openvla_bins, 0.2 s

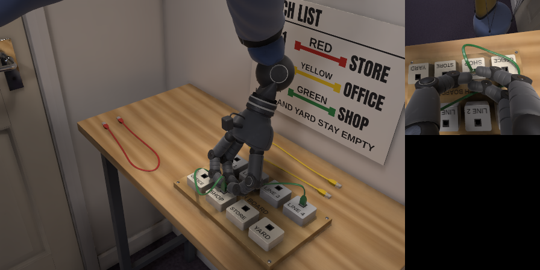R 54 115 839, -35 91 21, -52 -37 77, 0, tips 0 -12 160, 15 14 161, -15 1 156. Base. Camera 605, 1 -83 -55

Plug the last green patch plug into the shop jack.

128 127 127 128 128 128 0 128 128 128 128 128 128 128 128 128 128 128 128
